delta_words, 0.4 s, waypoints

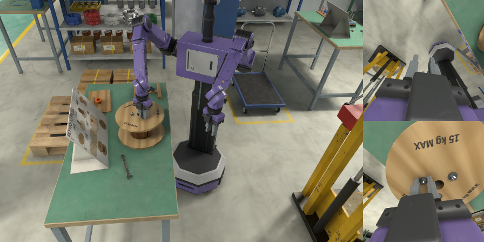R -180 956 1134, 0 100 0, -93 0 37, 21. L 174 867 931, 0 100 0, -66 0 75, 28. Base. Camera 1981, 2 66 75, 100 -3 0

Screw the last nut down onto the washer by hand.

R right 1 down 1 ccw 2 close 3 L right 1 B500500500
